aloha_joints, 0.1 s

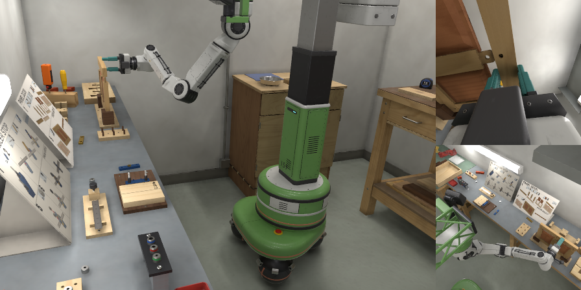R joints 12 32 51 102 53 -75 -149, 863 -389 258, 100 0 0, 0 0 100, 39. Torso joints 504. Base. Camera 1001 1582 622, -33 -86 -38, -94 35 4
[0.202, 0.553, 0.891, 1.775, 0.927, -1.315, -2.602, 0.42, 0.504, 0.000, 0.000, 0.000]

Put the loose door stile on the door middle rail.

[0.210, 0.546, 0.891, 1.753, 0.946, -1.313, -2.625, 0.31, 0.504, 0.000, 0.000, 0.000]
